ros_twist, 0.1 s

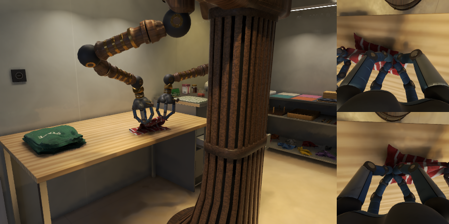R 547 -126 887, 0 17 -99, 70 71 12, 9, tips 0 -15 173, 12 0 172, 1 14 172, -11 -1 171. L 535 67 895, 0 -23 -97, -71 68 -16, 10, tips 0 16 174, 13 0 172, 1 -14 173, -13 0 173. Base. Camera -684 1067 1319, 69 -69 -22, -71 -71 0

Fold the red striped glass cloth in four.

right_twist: {linear: {x: 0.006, y: -0.003, z: 0.050}, angular: {x: 0.17, y: -0.07, z: 0.03}}
right_gripper: {position: 0.000}
right_thumb: {thumb_x: 0.000, thumb_y: 0.010, thumb_z: -0.003}
right_index: {index_x: 0.000, index_y: 0.000, index_z: 0.000}
right_middle: {middle_x: 0.000, middle_y: 0.000, middle_z: 0.000}
right_ring: {ring_x: 0.000, ring_y: 0.000, ring_z: 0.000}
left_twist: {linear: {x: 0.020, y: 0.015, z: 0.028}, angular: {x: 0.00, y: 0.00, z: 0.00}}
left_gripper: {position: 0.000}
left_thumb: {thumb_x: 0.000, thumb_y: 0.000, thumb_z: 0.000}
left_index: {index_x: 0.000, index_y: 0.000, index_z: 0.000}
left_middle: {middle_x: 0.000, middle_y: 0.000, middle_z: 0.000}
left_ring: {ring_x: 0.000, ring_y: 0.000, ring_z: 0.000}
cmd_vel: {linear: {x: 0.000, y: 0.000}, angular: {z: 0.00}}
